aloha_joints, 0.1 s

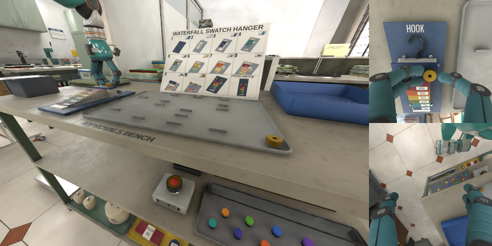R joints 116 94 -39 137 134 -107 -8, 286 -240 256, 0 -1 -100, 0 100 -1, 126, tips 0 -75 146, 12 74 147, -12 74 147. L joints 104 127 -99 100 -73 70 -80, 332 606 51, 0 -1 -100, 30 -95 1, 23, tips 0 21 129, 12 -19 130, -12 -19 130. Torso joints 367. Base. Camera 161 61 138, 66 60 -45, 67 -74 0
[1.823, 2.213, -1.734, 1.752, -1.271, 1.214, -1.397, 0.18, 0.000, 0.021, 0.129, 0.012, -0.019, 0.130, -0.012, -0.019, 0.130, 2.027, 1.637, -0.678, 2.394, 2.341, -1.871, -0.141, 1.00, 0.000, -0.075, 0.146, 0.012, 0.074, 0.147, -0.012, 0.074, 0.147, 0.367, 0.000, 0.000, 0.000]

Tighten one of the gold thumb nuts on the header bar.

[1.755, 2.211, -1.686, 1.753, -1.252, 1.193, -0.882, 0.19, 0.000, 0.021, 0.129, 0.012, -0.020, 0.131, -0.012, -0.019, 0.130, 2.027, 1.637, -0.678, 2.395, 2.341, -1.870, -0.141, 1.00, 0.000, -0.075, 0.146, 0.012, 0.074, 0.147, -0.012, 0.074, 0.147, 0.367, 0.000, 0.000, 0.000]
